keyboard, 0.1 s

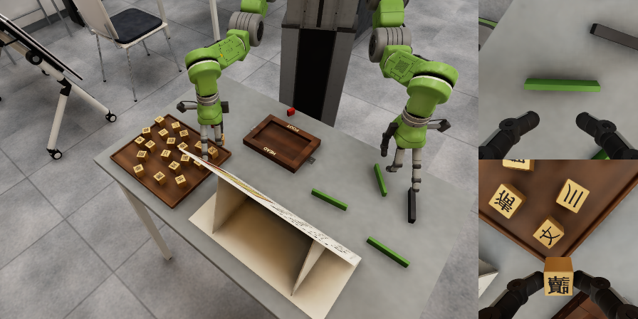R -122 701 670, -2 100 0, 0 0 100, 126, tips 18 -103 128, 18 101 131, -18 19 147, -18 -19 147. L 374 687 544, 0 100 0, -2 0 -100, 126, tips 18 104 128, 18 -104 128, -18 -25 147, -18 25 147. Base. Camera 782, -5 77 64, 100 6 0

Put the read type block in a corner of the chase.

R> d27 s5 q6
